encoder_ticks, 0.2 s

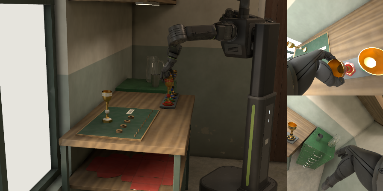R joints 144 88 -125 122 -91 70 -159, 441 -340 1185, 0 0 -100, 97 26 0, 81, tips 13 -10 103, 18 89 104, 3 90 105, -11 90 102, -24 88 86. L joints 92 71 -118 127 58 -76 117, 392 297 943, -20 -27 -94, -56 -76 34, 49, tips 13 -10 104, 20 -71 105, 5 -72 105, -8 -34 52, -18 -33 47. Torso joints 801. Base. Camera -1011 2184 1394, 63 -74 -23, -76 -65 1
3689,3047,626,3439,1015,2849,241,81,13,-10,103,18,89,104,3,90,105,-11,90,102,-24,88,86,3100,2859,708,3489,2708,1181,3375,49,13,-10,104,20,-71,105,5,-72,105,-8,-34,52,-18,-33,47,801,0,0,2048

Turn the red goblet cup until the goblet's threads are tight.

3689,3047,626,3440,1014,2849,241,81,13,-10,103,18,89,104,3,90,105,-11,90,102,-24,88,86,3108,2891,698,3488,2693,1270,3088,35,13,-15,104,20,-67,105,5,-67,105,-8,-34,51,-17,-34,45,801,0,0,2048
